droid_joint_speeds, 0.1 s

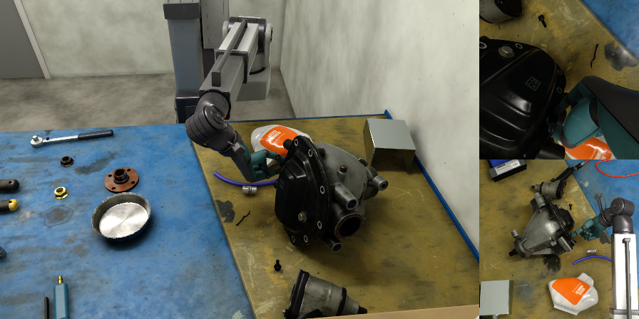R joints 104 98 231 42 -108 68, 61 -679 1055, 96 22 -20, -15 -21 -97, 1, tips 13 31 122, 17 62 122, 7 34 74, -7 29 68, -17 31 60. Torso joints 598. Camera -97 -1334 1703, 6 73 -69, 100 -8 0

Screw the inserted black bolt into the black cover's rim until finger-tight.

[0.00, 0.00, 0.000, 0.00, 0.00, 0.00, 1.00, -0.040, 0.024, 0.000, 0.033, -0.025, -0.006, 0.000, 0.000, 0.000, 0.000, 0.000, 0.016, 0.000, 0.000, 0.000, 0.000]
